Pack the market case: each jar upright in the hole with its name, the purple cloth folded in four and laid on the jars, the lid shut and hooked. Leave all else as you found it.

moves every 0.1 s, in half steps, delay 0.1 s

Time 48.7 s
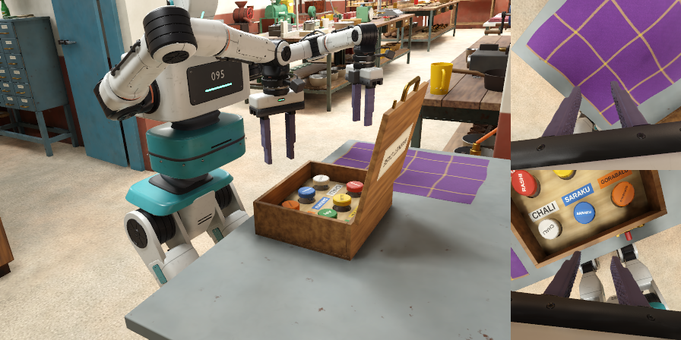C523 R506605512500600500409500458053e457520458 L575606584500600500538500407052e547553652

B452500501
B462500501
B475500500
B489500500
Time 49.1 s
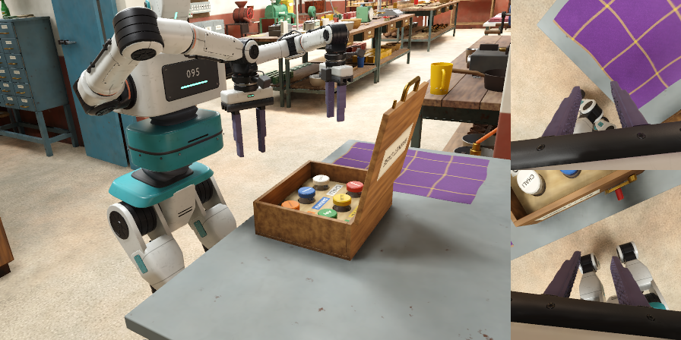C523 R489605527500600500409500458053e440520472 L558606598500600500538500407052e530553666

B499500506
B502500517
B501500531
L499500504 B500500543
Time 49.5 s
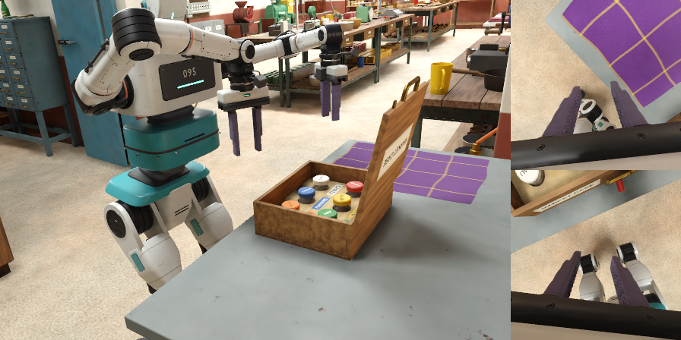C523 R488605529500600500410500456053e441520474 L555606602500600500540500408052e526553670

R500500502 L499500504 B499500554
B499500562
R500500502 B500500569
B500500573
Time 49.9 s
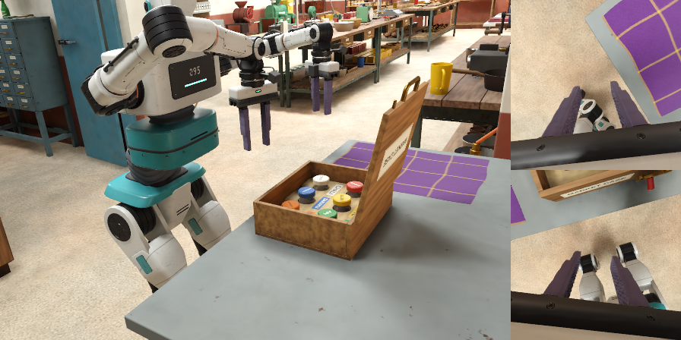C523 R495605541500600500418500442053e457520478 L550606624500600500554500416052e510553685

L500500500 B500500574
B500500573
B500500570
L500500500 B500500564
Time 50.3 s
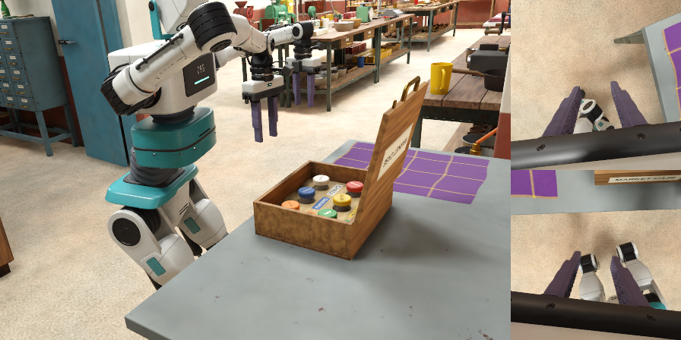C523 R502605558500600500433500425053e478520489 L536606651500600500571500430052e484553703

B500500555
B500500544
R500500500500500500500 B500500533
L502500498 B500500520
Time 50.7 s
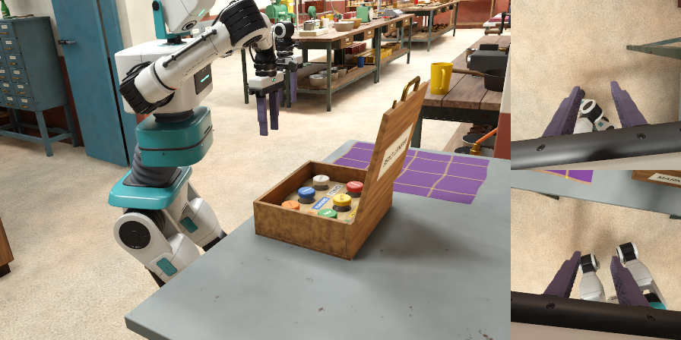C523 R504605572500600500447500415053e493520500 L522606670500600500582500443052e461553712

R500500498 B501500508
L503500496 B508500501
B521500499
B536500499
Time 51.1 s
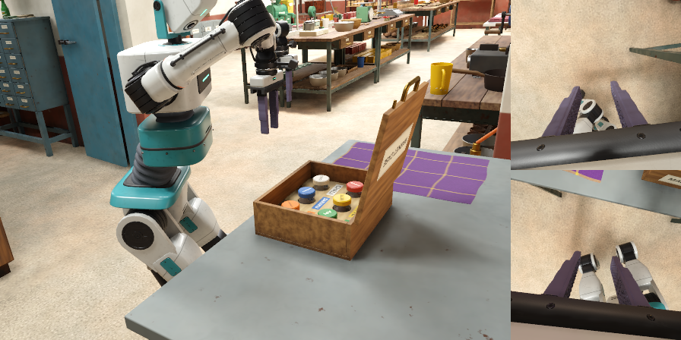C523 R505605575500600500450500413053e497520503 L520605673500600500584500446052e458553713

B547500500
L502502500 B555500500
B560500500
B560500500
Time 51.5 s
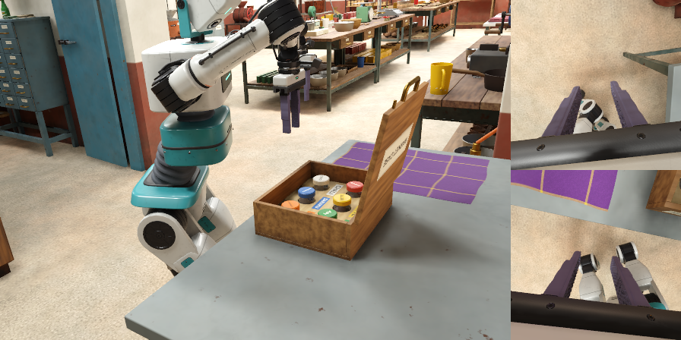C523 R524605574500600500450500413053e516520501 L539606672500600500584500446052e478553711

B557500500
B550500500
B540500500
B528500500
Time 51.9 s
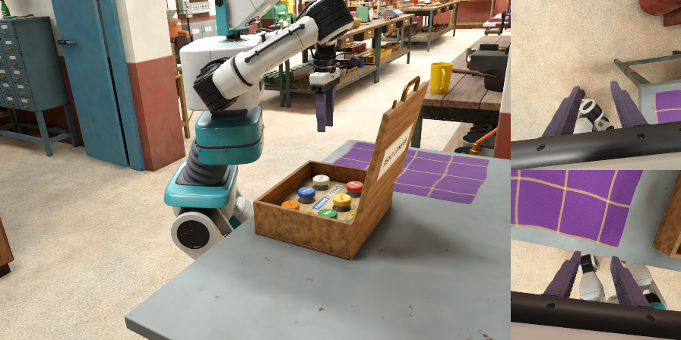C523 R550605572500600500450500413053e541520499 L565606670500600500584500446052e503553709

B514500500
R498498500
hold
hold
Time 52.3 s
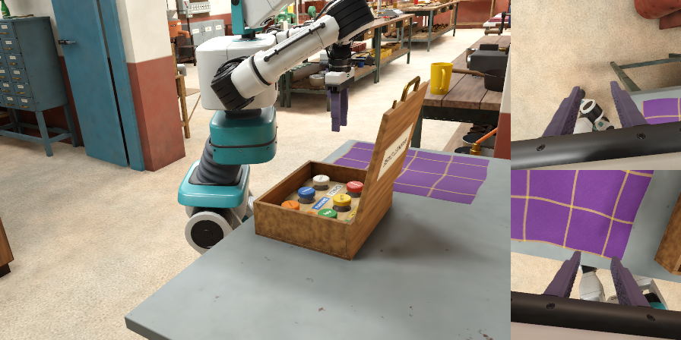C523 R557605571500600500450500413053e549520499 L573606669499600500584501446052e511553709

hold
hold
hold
R508508487500516500500 L515506478
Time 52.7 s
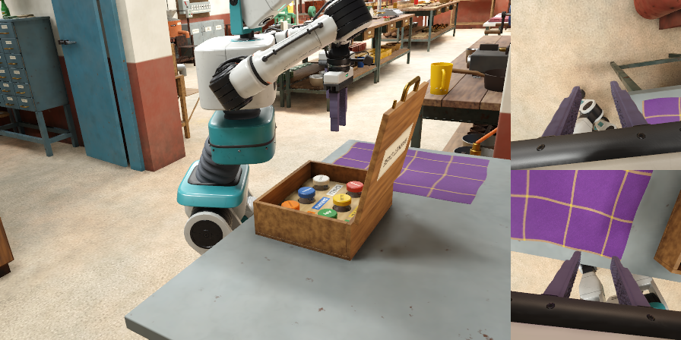C523 R557605571500600500450500413053e548520499 L572606669500600500584500446052e510553709

R521516471500534500503 L535514453500500500503
R531524454500552500500 L554520427500502500500
R537530445500566500500 L566524411
R539534441500572500500e490502462 L571528404
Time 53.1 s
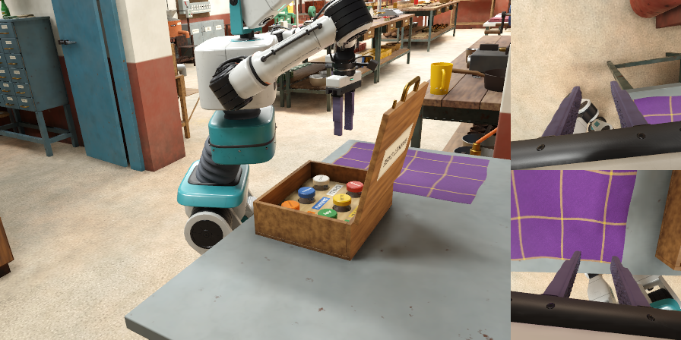C523 R561608565500600500431500427053e548520494 L579608660500600500584500446055e520551705

R542534440500572500503e489502466 L572528402500502500500
R542532440500572500500e489506466 L572528402
R542532440500574500500e491508468 L574528400500502498504
R542534440500574500500 L574528400
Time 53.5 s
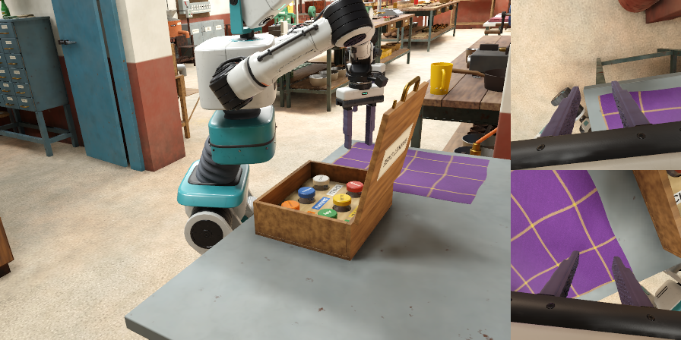C523 R570616552500600500403500474058e546522486 L595614639499600500583501445055e542549692

R541534442500572500503 L574528402498502498500e570502410
R539532441498572498500 L574528402
R539530443498568498500 L574528402
R531526454500554500500 L574528402
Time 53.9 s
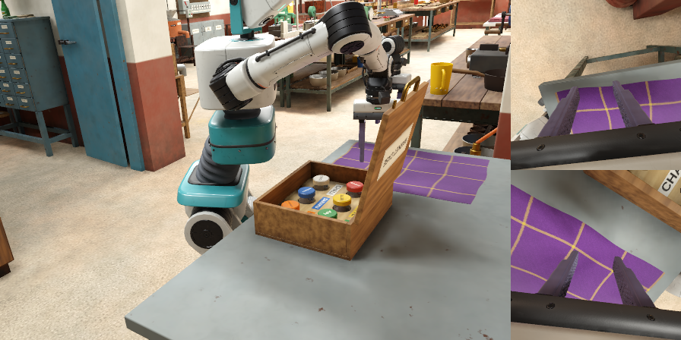C523 R579623539500600500404500530061e544524480 L611621617499600500583501444059e559550671

R521518467500538500500e499524480 L571526406500502498503
R511508483498520500500e500520484 L558520426
R503502494 L540512449
R502500500500500498500 L522506477499500496500
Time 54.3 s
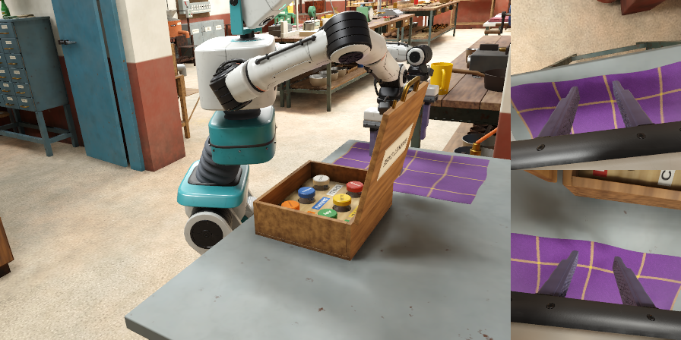C523 R584627532499600500418499557061e544529476 L625626597498600500582502443059e568555645

L509502493
R500500500500500500500
hold
hold
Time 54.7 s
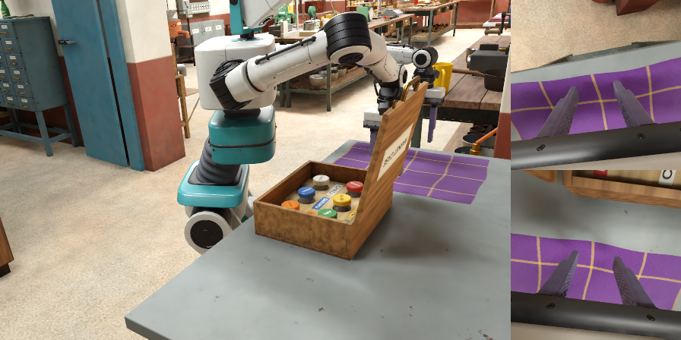C523 R584627532500600500418500557061e544529476 L628627594500600500582500443062e568555640

hold
R500516498500498500500 L497516504
R501532496500496500500 L495532505500496500500
R501540496500496500500 L493542505
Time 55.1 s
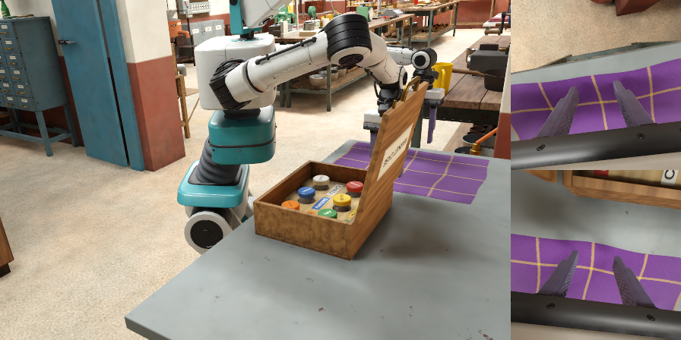C523 R584630531500600500418500557061e544529476 L627629594500600500582500443062e568556641

R501540496500496500500 L493542503500496500500
R501536496e507532493 L496536501
R500526498500500500489e505530491 L500526502500500500488e502506498
R502514498e503518494 L502514498500500500500
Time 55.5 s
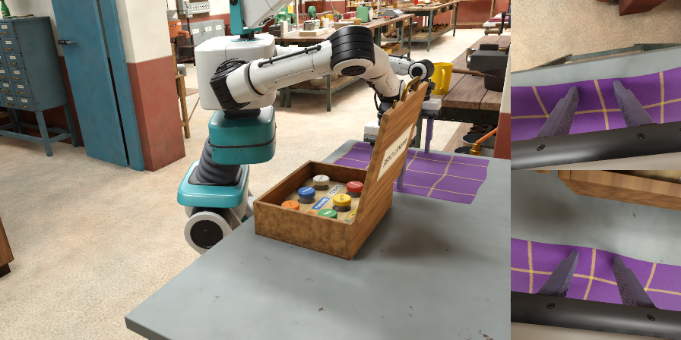C523 R584638530500600500416500555061e546535476 L626638595500600500584500445062e568560642

R502506498500500500490 L504506499500500500490
R505506497500500500490 L505506497
R505506495500500500490 L505506495500500500490
R507506495500500500490 L507506495500500500490
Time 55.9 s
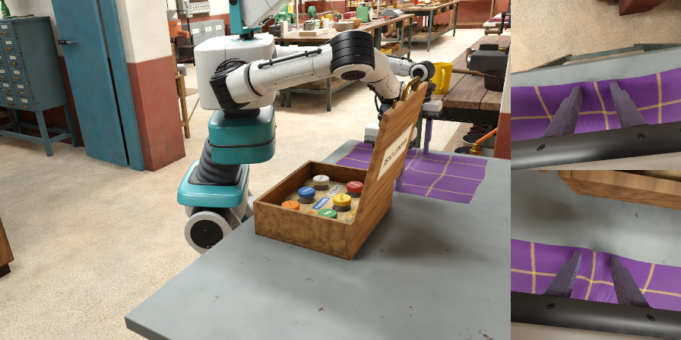C523 R585638530500600500416500555051e547537475 L627638595500600500584500445050e568560640

R507506495500500500490 L507506495500500500490
R505506495500500500490 L505506497500500500490
R505506495500500500490 L505506497500500500490
R507506495500500500490 L507506497500500500490
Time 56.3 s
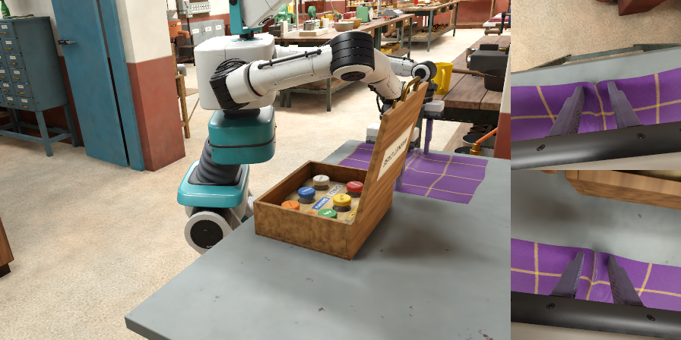C523 R586638530500600501416500555041e546537475 L628638594500600500584500445042e568561638

R507506495 L507504495500500500490
R503500496 L505498497500500500490
R500494498498500502490 L502492498500500500490
R500494498498500500490 L500492500500500500490
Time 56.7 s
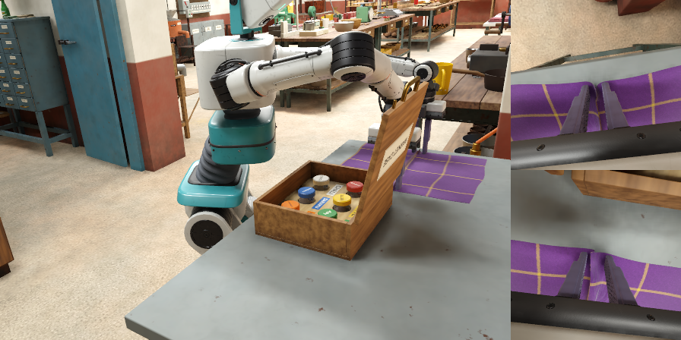C523 R587638529500600500417500555031e546537474 L629638593500600500584500445022e569561636

R500496500500500500469 L500496500498500500490
L500500500500500500494
L500500500500500500494
hold
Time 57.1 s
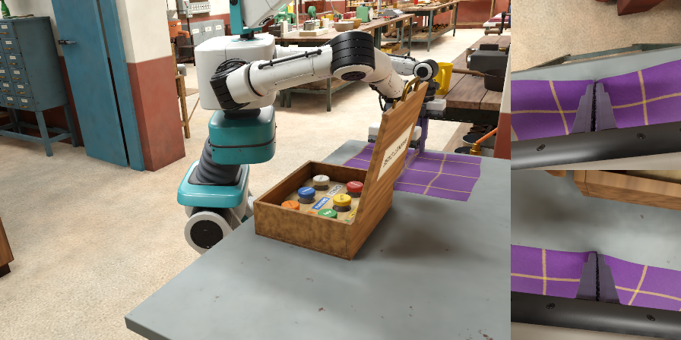C523 R587637529500600500417500555002e546537475 L629637593500600500584500445003e569560637

L500500502500500500495
hold
R500500500
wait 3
R500480498497500495500 L502482500499500496500
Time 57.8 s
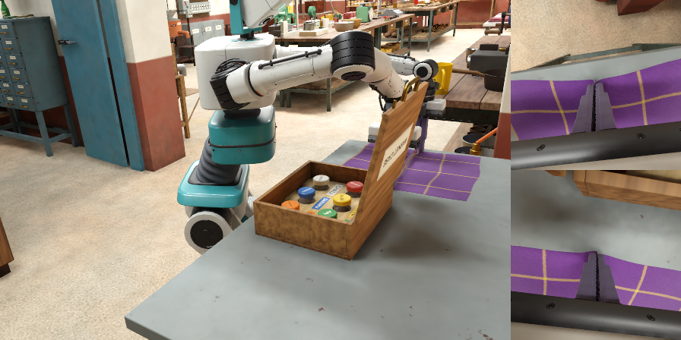C523 R587637529500600500417500555002e546537475 L629637593500600500584500445002e569560637

R503458496495500491500 L504460499495500491500
R503436494492500489500 L505436497492500489500
R505424491490500486500 L507422495490500486500
R510416487488500484500e473442502 L512414490489500482500e491456543
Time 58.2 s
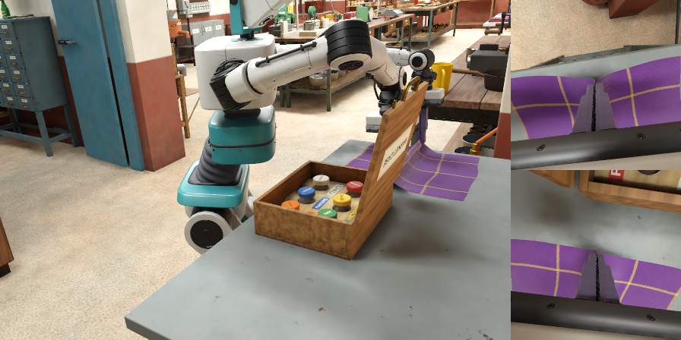C523 R588627528507600496417508555002e544532474 L630627593507600496583492446002e568556643

R513412482487500482500 L515412484487500482500e491456535
R518406474485500479500 L519406479487500480500e490462527
R523404469485500479500 L524402473487500480500e492460513
R525402465485500479500 L527402468487500478500
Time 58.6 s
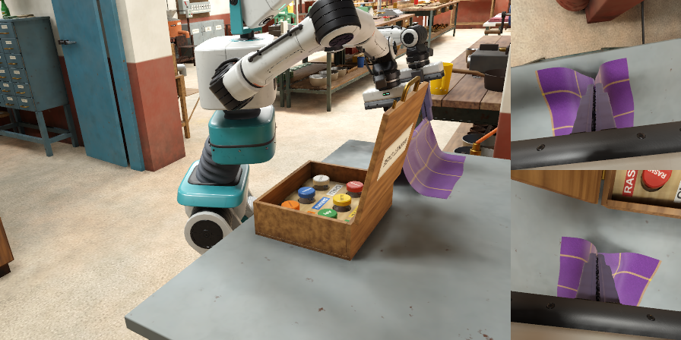C523 R591607523522597486419526553002e537519474 L633607589522597486581474447002e566547651

R526404463485500479500 L529404466485500478500
R526410463487500480500 L527410468485500479500
R525418465487500482500 L525418469487500482500
R518438474488500486500 L520438477492500485500
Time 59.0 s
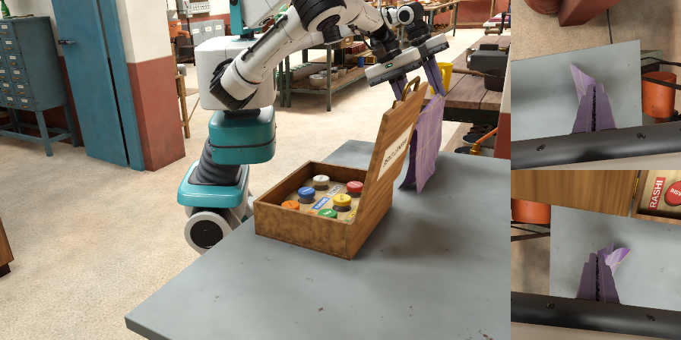C523 R597586516536590477424543549002e529511472 L639586581536590476576457451002e565540652

R513460484491500491500 L514458486496500489500
R505480491 L509480493
L504496499498500498500
hold
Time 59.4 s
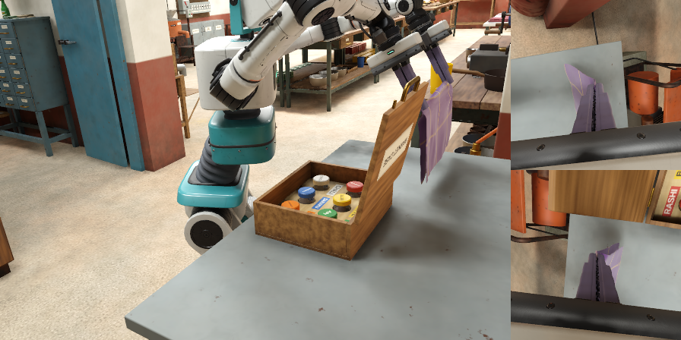C523 R599578513542587473427550547002e526508472 L642578578541587473573451452002e564537650

R500502500
R498504500 L497504504
R489514506502502502500e500496502 L489514508502498502500e497496510
R476526514503502505500e500498502 L477528517505498507500
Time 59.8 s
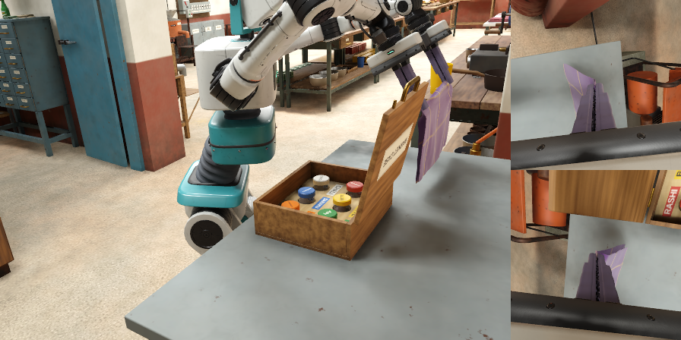C523 R599579513541587473427549547002e526508472 L641578578542587473572450453002e564538651

R462542525505500509500e504504501 L464544527507500509500
R449556533508500513500e510510500 L450558535508500511500
R441566540510500516500e516512502 L441568542510500516500
R437570541510500516500e517512505 L437572545509500518500
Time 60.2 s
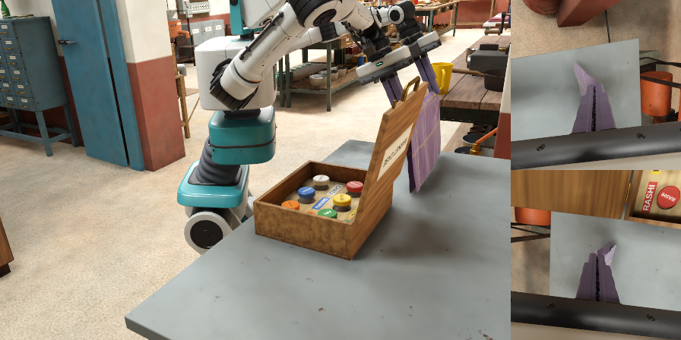C523 R590588519535591477424542550002e527509472 L633588584536590477576457451002e563539657

R435572541510500516500 L435574545510500516500
R433572542510500516500 L434574547512500516500
R433572542510500516500 L434576547511500518500
R433572542509500518500 L435574545511500518500
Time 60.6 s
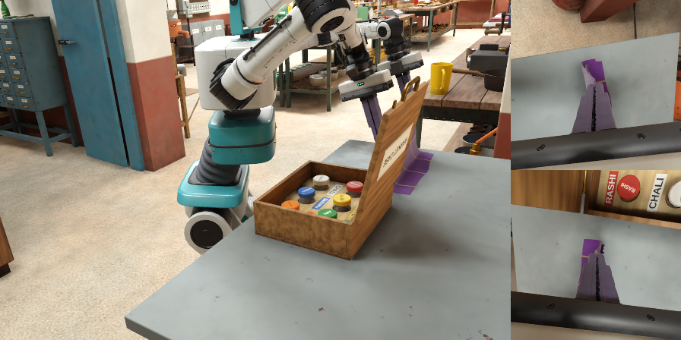C523 R576604528525595484420530552002e531512474 L619603593526595483580470448002e560544666

R433572542511500518500 L435574545512500516500e488516528
R433570542512500516500 L432574546512500516500
R433570542510500516500e533526523 L433574544511500518500
R435570543510500516500e535528525 L435572545511500518500
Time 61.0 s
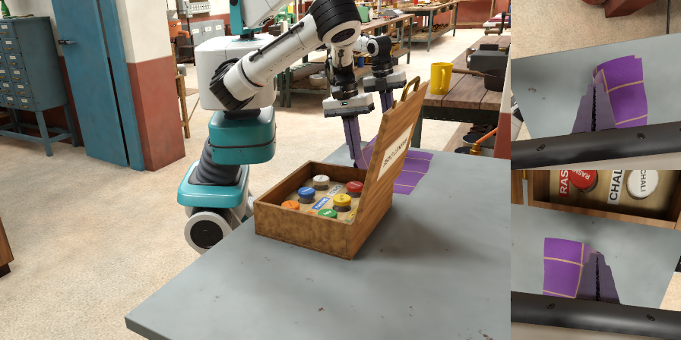C523 R562619537514599491417517554002e538518477 L605619602515598491583483446002e557548673

R437566539510500516500e535534524 L437568543510500516500
R444560534510500514500e531536521 L444560538510500514500
R458546526508500511500 L457548530508500511500
R471530518505500509532 L471532520505500507532
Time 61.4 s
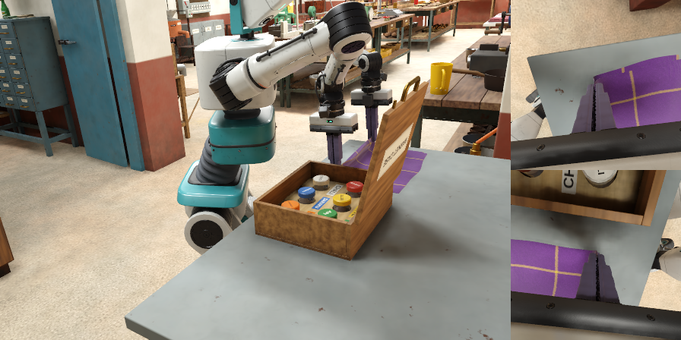C523 R550632545504600497416505554002e545524483 L593632610504600497584495446002e555553678

R484516510 L484518512503500505500
hold
hold
hold
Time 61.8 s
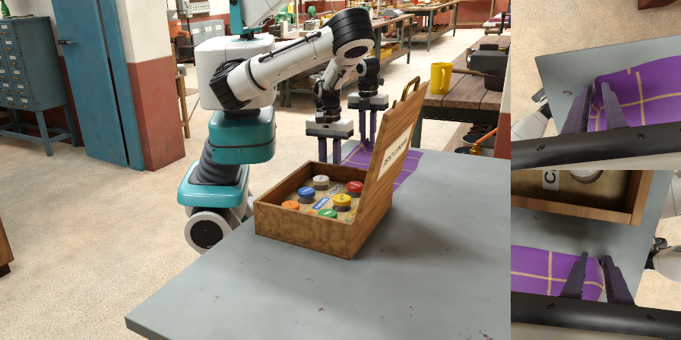C523 R547635547502600499416502554034e548527484 L590635612502600499584497446032e554554679

hold
R500496500500500500504 L498496500500500500503
R500476500 L498476500
R506454501502496500507 L497454495500498500508
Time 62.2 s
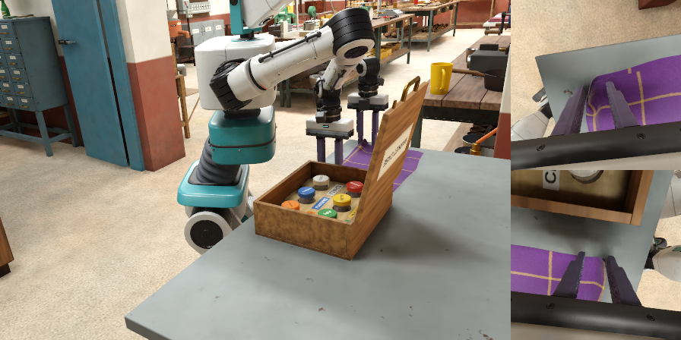C523 R547634546501600499416502554038e547527484 L590634612502600499584498446037e554554679

R528448504502480500500 L491450482498480500500
R551458508504460501506 L483460467496460499506
R571480511506444503500 L476480456494444501500e511486481
R581498510506436503507 L473496449494436501507e513490480
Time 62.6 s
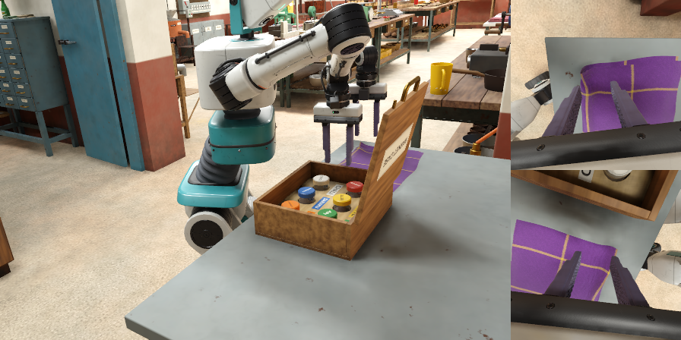C523 R555624548501600502407501536051e544524480 L587625607503600497593496464051e554551678

R587504511506434503500 L472502447492434501500e513494478
R585506511508432501506 L472504447492434501506e516502472
R585504513508432501500 L472504447492432501500e517502470
R585504511506432501507 L472506445492432499506
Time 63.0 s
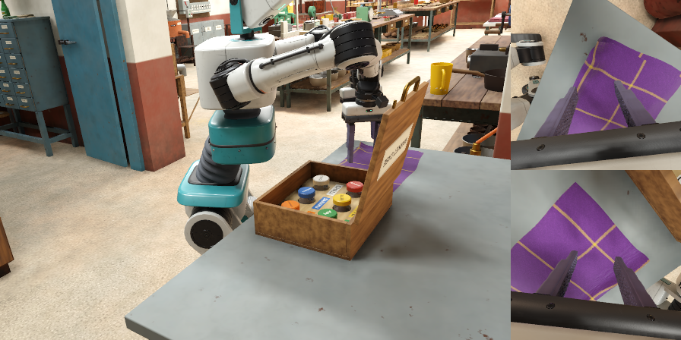C523 R573625550496600506401497487064e548533480 L581625596505600494599496514064e558549673

R585504511506432501500 L474504447492432499500
R585504511508432501506 L472504447492432501507
R585506511508434501500 L472504447492434501500
R582506508506436499503 L473504451492438501503
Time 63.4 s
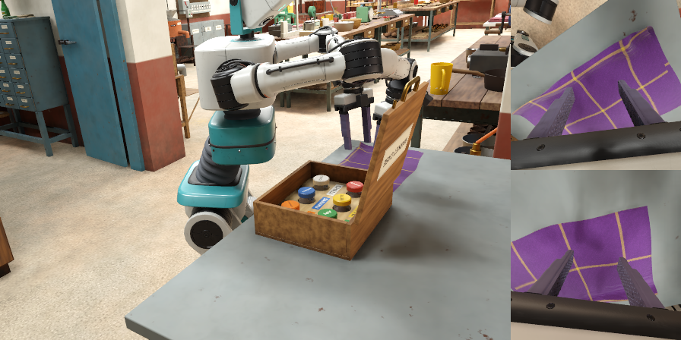C523 R592626553490599508420497440077e554542487 L575626584510599492579497561077e562550665

R564502508504448499500 L479502462494450501500e514498464
R543500507504464499500 L486502474496464499500e508492471
R524502502502482498500 L494502487498482500500
R508502499
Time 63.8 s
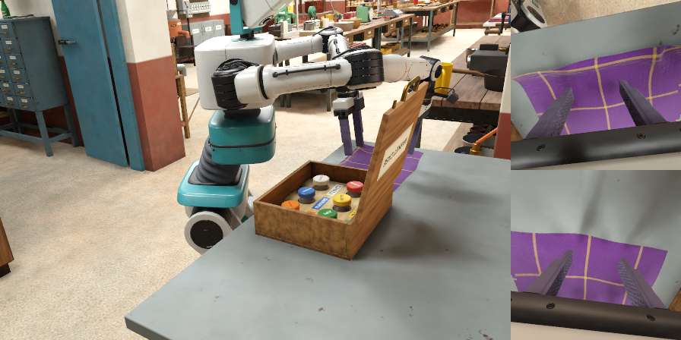C523 R604627554486599508445500417080e558549498 L571627576513599492555499583080e565549656

L500498500
hold
R500502502 L500504500
R496514512e501500506 L501516506500498500500
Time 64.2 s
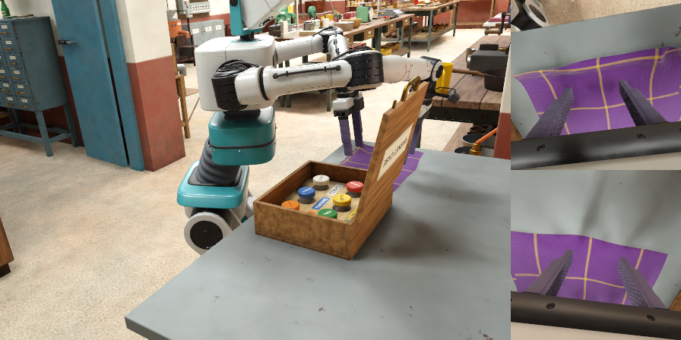C523 R605627554487599508445500416080e558549499 L571627576513599492555500584080e565549656

R491528521500498500500e504504515 L500530514500496500500
R486540526500496500500e504514515 L500538516
R486542528500496500500 L498542514500498500500
R493536519 L499536508
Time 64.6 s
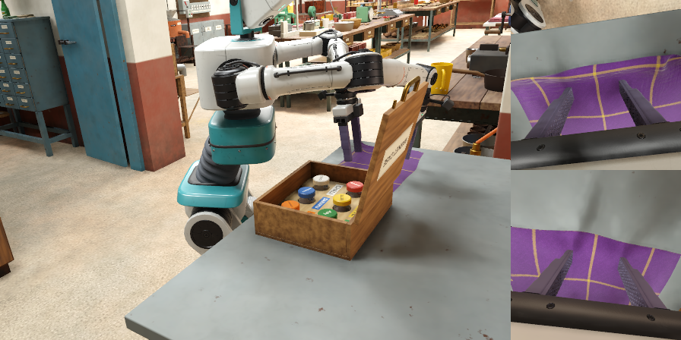C523 R602633559487599508447500415080e559551502 L571634579513599493553500585080e565552658

R497528508500500498487 L499526504498498500486
R502516502 L502514502
R502508502500500500473 L503506505500500500490
R503508505 L505506507502500500490
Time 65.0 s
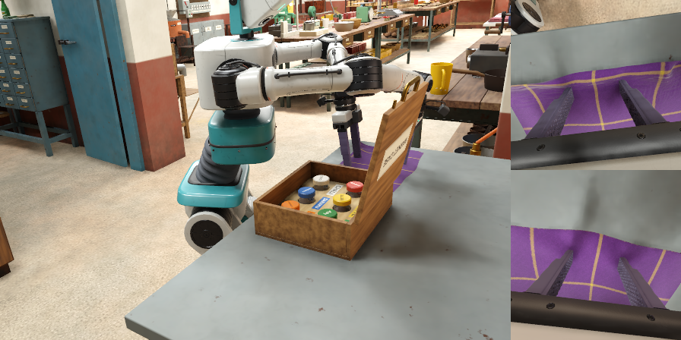C523 R602637561488599508447500415068e559554503 L571638580513599492552500585080e565555659

R503508505500500502490 L505506507502500500490
R503508505500500500490 L503506507500500500490
R503508505500500500490 L503506507500500500490
R503508505500500500490 L503506507502500500490
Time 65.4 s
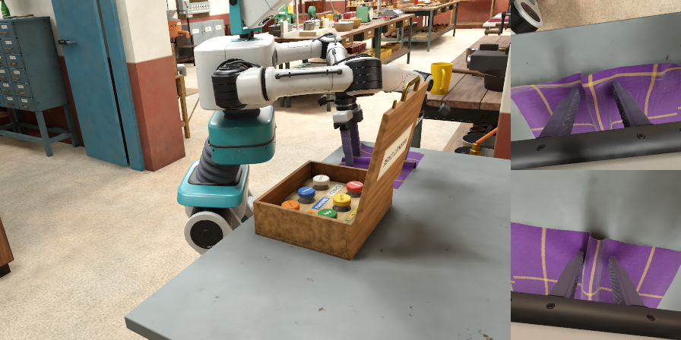C523 R603637562488599508447500415037e559554505 L571638581513599492552500585056e564555660

R503508505500500500490 L505506507502500500490
R503508507500500500490 L505506507500500500490
R503508507500500502490 L505506509500500500490
R503508507502498502490 L503506509502500500490
